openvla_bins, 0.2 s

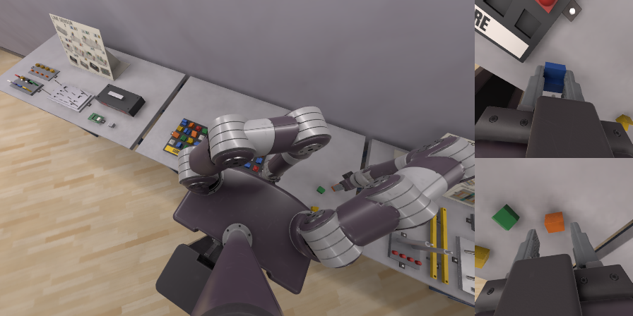R 541 146 829, 1 36 93, 90 -40 15, 48. L 142 122 814, 1 36 93, 99 -10 3, 29. Base. Camera 888, 0 -36 -93

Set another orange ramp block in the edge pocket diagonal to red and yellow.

128 128 128 128 128 128 131 106 116 133 128 117 99 47 128 128 128
